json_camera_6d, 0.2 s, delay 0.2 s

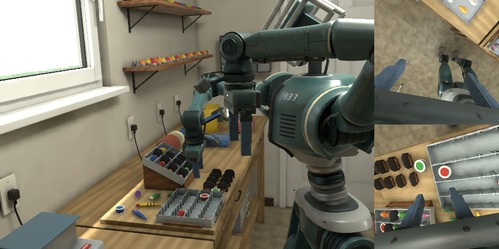R 42 166 1385, 12 88 46, -25 48 -84, 47. L 116 39 844, 5 97 22, -9 -21 97, 110. Base. Camera 603, -5 -97 -22
{"right": {"position": [0.042, 0.166, 1.385], "rotation": [0.960, 0.015, -0.281, -0.254, 0.476, -0.842], "gripper": 0.047}, "left": {"position": [0.116, 0.039, 0.844], "rotation": [-0.995, 0.065, -0.074, -0.086, -0.214, 0.973], "gripper": 0.110}, "base": [0.000, 0.000, 0.000]}

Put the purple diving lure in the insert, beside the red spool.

{"right": {"position": [-0.014, 0.160, 1.411], "rotation": [0.962, 0.014, -0.273, -0.268, 0.243, -0.932], "gripper": 0.072}, "left": {"position": [0.116, 0.039, 0.845], "rotation": [-0.995, 0.064, -0.074, -0.086, -0.213, 0.973], "gripper": 0.110}, "base": [0.000, 0.000, 0.000]}
